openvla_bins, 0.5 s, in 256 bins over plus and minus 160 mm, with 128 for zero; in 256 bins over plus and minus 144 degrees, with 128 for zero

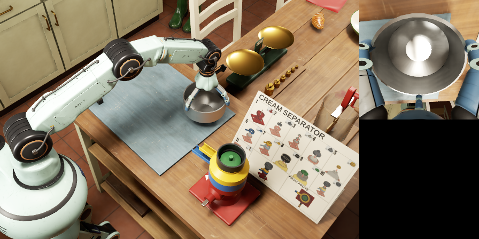R 106 -88 1588, 1 62 79, 16 78 -61, 142, tips 0 -95 138, 82 47 138, -84 48 137. Base. Camera 1303, 0 -62 -78

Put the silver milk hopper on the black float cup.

130 111 89 128 128 128 255 128 128 128 128 128 128 128 128 128 128 128 128
